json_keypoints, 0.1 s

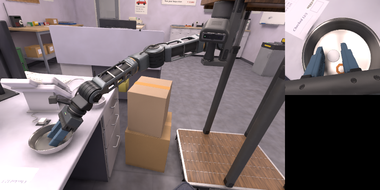R 1025 522 33, 55 47 -69, 64 -77 -1, 37. Camera 677 890 452, 5 -87 -48, -100 -8 4
{"arm": {"points": [959.2, 466.0, 115.6, 1006.8, 544.0, 32.8, 1043.2, 500.6, 32.3]}}

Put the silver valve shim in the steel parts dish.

{"arm": {"points": [958.9, 465.7, 117.6, 1006.2, 543.4, 34.4, 1042.7, 500.0, 33.9]}}
